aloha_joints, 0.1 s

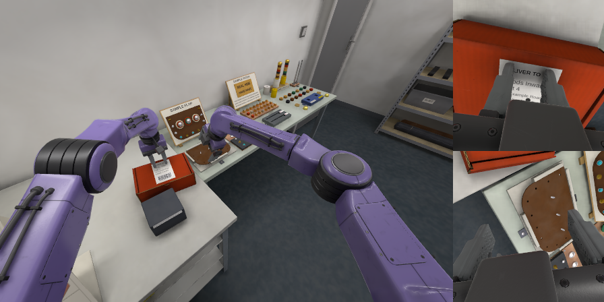R joints 94 7 86 57 -69 -70 -47, 674 59 159, 36 34 -87, 79 38 48, 94. L joints 113 -1 -8 47 31 -78 43, 666 269 92, 0 0 -100, 44 -90 0, 36. Torso joints 730. Base. Head -2 42. Camera 135 -2 632, 74 -3 -67, -4 -100 0
[1.967, -0.026, -0.141, 0.824, 0.539, -1.360, 0.742, 0.39, 1.641, 0.114, 1.498, 0.994, -1.211, -1.222, -0.825, 1.00, 0.730, 0.000, 0.000, 0.000, -0.035, 0.738]

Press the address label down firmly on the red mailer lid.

[2.044, -0.051, -0.140, 0.968, 0.527, -1.282, 0.711, 0.39, 1.641, 0.115, 1.498, 0.994, -1.211, -1.222, -0.825, 1.00, 0.730, 0.000, 0.000, 0.000, -0.035, 0.738]
